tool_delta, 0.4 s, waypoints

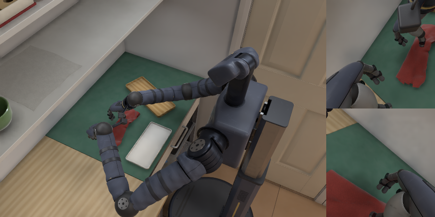R -215 1249 1037, 0 100 0, -90 0 44, 48, tips 15 15 124, 24 79 125, 6 78 125, -10 40 66, -21 39 60. L -268 1185 858, 0 100 0, 55 0 -83, 48, tips 15 -15 125, 23 -78 126, 6 -78 125, -10 -40 66, -22 -39 60. Base. Camera 2105, 1 74 67, 100 -2 0

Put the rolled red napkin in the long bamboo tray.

R500502539499500500499t500500500i500500500m500500500r500500500l501500500 L500500500500500500499t500500500i500500500r500500499l500500500 B500500500
